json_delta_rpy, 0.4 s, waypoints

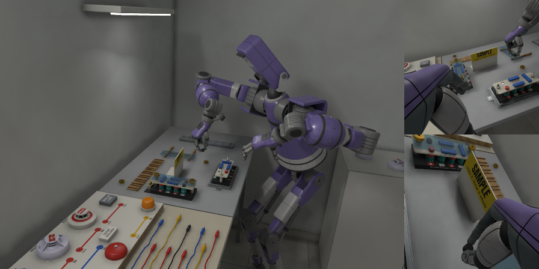R 402 -132 926, -23 -2 -97, 97 5 -23, 3, tips 15 35 124, 15 61 125, 7 45 64, -10 42 58. L 361 297 1062, -27 -32 -91, -76 65 0, 96, tips 15 12 123, 21 -106 124, 4 -106 125, -13 -107 122. Base. Camera 1111 1274 1582, -42 -84 -35, -90 43 5

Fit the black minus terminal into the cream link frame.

{"right": {"position": {"x": 4.8, "y": 122.8, "z": -1.9}, "rotation": {"roll": 0.7, "pitch": -9.3, "yaw": -9.3}, "grip": 0.00, "thumb": {"thumb_x": 0.9, "thumb_y": 6.1, "thumb_z": -2.2}, "index": {"index_x": 0.9, "index_y": -7.1, "index_z": -2.0}, "middle": {"middle_x": -0.1, "middle_y": 0.1, "middle_z": 0.0}, "ring": {"ring_x": 0.0, "ring_y": -0.8, "ring_z": 0.8}}, "left": {"position": {"x": 0.0, "y": 0.4, "z": 0.2}, "rotation": {"roll": -0.1, "pitch": 0.0, "yaw": 0.0}}, "base": {"forward": 0.0, "left": 0.1, "turn_left": 0.0}}
